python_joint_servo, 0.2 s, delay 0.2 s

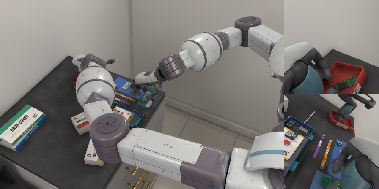R joints 81 55 -72 126 35 -83 75, 635 -180 917, -1 0 -100, 99 -11 -1, 15, tips 24 34 133, 26 83 135, 9 55 93. L joints 102 6 -94 57 45 -38 51, 973 -170 910, 22 -9 -97, -90 36 -24, 11, tips 24 -36 133, 26 -80 136, 8 -54 92. Torso joints 478. Base. Camera 218 628 1911, 32 -60 -73, -88 -47 0
right.servo_j([1.412, 0.963, -1.264, 2.203, 0.610, -1.445, 1.314])
right.gripper.move(0.015)
right.move_thumb(0.024, 0.034, 0.133)
right.move_index(0.026, 0.083, 0.135)
right.move_middle(0.009, 0.055, 0.093)
left.servo_j([1.773, 0.111, -1.643, 0.992, 0.790, -0.672, 0.895])
left.gripper.move(0.011)
left.move_thumb(0.024, -0.036, 0.133)
left.move_index(0.026, -0.080, 0.136)
left.move_middle(0.008, -0.054, 0.092)
torso.move(0.478)
base.move(0.000, 0.000, 0.000)

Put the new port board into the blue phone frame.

right.servo_j([1.393, 0.962, -1.271, 2.193, 0.587, -1.429, 1.317])
left.servo_j([1.803, 0.142, -1.621, 1.049, 0.825, -0.704, 0.861])
left.move_thumb(0.024, -0.035, 0.133)
